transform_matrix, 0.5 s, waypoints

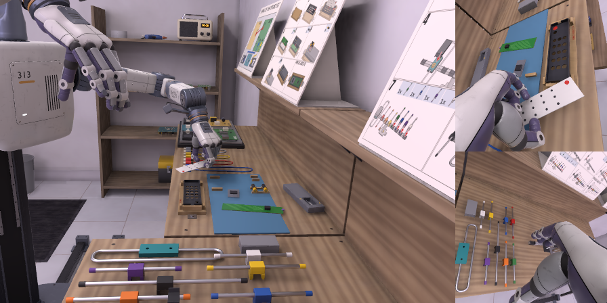R 542 -265 1115, 0 0 -100, 100 0 0, 96, tips 15 -12 123, 21 106 124, 4 106 125, -13 107 122, -28 104 102. L 480 273 828, -6 -1 -100, -86 51 4, 20, tips 17 -23 106, 17 -71 107, 6 -44 65, -10 -42 58, -21 -41 53. Base. Camera 961 -731 1210, -35 89 -28, 92 38 5
right matrix: 0.000 1.000 0.000 0.542 1.000 0.000 -0.001 -0.265 -0.001 0.000 -1.000 1.115; gripper: 0.096; thumb: 0.015 -0.012 0.123; index: 0.021 0.106 0.124; middle: 0.004 0.106 0.125; ring: -0.013 0.107 0.122; little: -0.028 0.104 0.102
left matrix: -0.511 -0.857 -0.058 0.480 -0.858 0.513 -0.013 0.273 0.041 0.043 -0.998 0.828; gripper: 0.020; thumb: 0.017 -0.023 0.106; index: 0.017 -0.071 0.107; middle: 0.006 -0.044 0.065; ring: -0.010 -0.042 0.058; little: -0.021 -0.041 0.053
base: 0.000 0.000 0.000

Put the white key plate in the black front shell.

right matrix: 0.000 1.000 0.000 0.542 1.000 0.000 0.000 -0.266 0.000 0.000 -1.000 1.115
left matrix: 0.200 -0.979 0.031 0.505 -0.978 -0.201 -0.053 0.179 0.059 -0.020 -0.998 0.836; gripper: 0.005; thumb: 0.016 -0.026 0.105; index: 0.018 -0.067 0.106; middle: 0.006 -0.045 0.065; little: -0.021 -0.040 0.053
